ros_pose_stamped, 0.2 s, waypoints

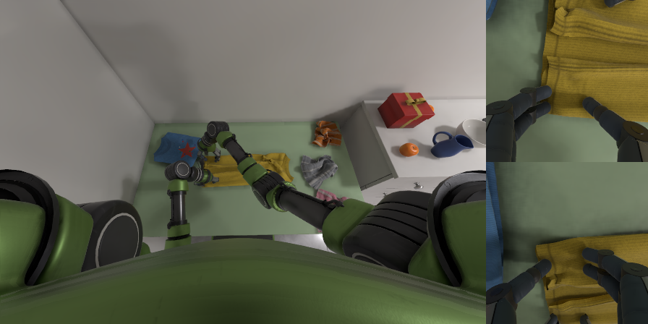R 498 180 805, -12 0 -99, 5 -100 0, 39, tips 0 -29 146, 12 28 147, -12 28 147. L 364 182 805, 13 0 -99, 5 -100 0, 40, tips 0 29 146, 12 -28 147, -12 -28 147. Base. Head 0 64. Camera 94 1 1603, 43 0 -90, 0 -100 0
right_pose: {position: {x: 0.4984, y: 0.1800, z: 0.8047}, orientation: {x: 0.998, y: 0.023, z: -0.061, w: 0.000}}
right_gripper: {position: 0.0393}
right_thumb: {thumb_x: 0.0000, thumb_y: -0.0287, thumb_z: 0.1457}
right_index: {index_x: 0.0115, index_y: 0.0276, index_z: 0.1467}
right_middle: {middle_x: -0.0115, middle_y: 0.0276, middle_z: 0.1470}
left_pose: {position: {x: 0.3641, y: 0.1822, z: 0.8046}, orientation: {x: 0.998, y: 0.026, z: 0.064, w: 0.000}}
left_gripper: {position: 0.0397}
left_thumb: {thumb_x: 0.0000, thumb_y: 0.0289, thumb_z: 0.1458}
left_index: {index_x: 0.0115, index_y: -0.0277, index_z: 0.1468}
left_middle: {middle_x: -0.0115, middle_y: -0.0280, middle_z: 0.1468}
base: {forward: 0.0000, left: 0.0000, turn_left: 0.000}
head: {pan: 0.002, tilt: 1.121}

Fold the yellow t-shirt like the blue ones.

right_pose: {position: {x: 0.4983, y: 0.1797, z: 0.8026}, orientation: {x: 0.998, y: 0.023, z: -0.061, w: 0.000}}
right_gripper: {position: 0.0394}
right_thumb: {thumb_x: 0.0000, thumb_y: -0.0283, thumb_z: 0.1456}
right_index: {index_x: 0.0115, index_y: 0.0274, index_z: 0.1466}
right_middle: {middle_x: -0.0115, middle_y: 0.0272, middle_z: 0.1470}
left_pose: {position: {x: 0.3650, y: 0.1830, z: 0.8035}, orientation: {x: 0.998, y: 0.026, z: 0.065, w: 0.000}}
left_gripper: {position: 0.0399}
left_thumb: {thumb_x: 0.0000, thumb_y: 0.0290, thumb_z: 0.1458}
left_index: {index_x: 0.0115, index_y: -0.0277, index_z: 0.1467}
left_middle: {middle_x: -0.0115, middle_y: -0.0281, middle_z: 0.1468}
base: {forward: 0.0000, left: -0.0001, turn_left: 0.000}
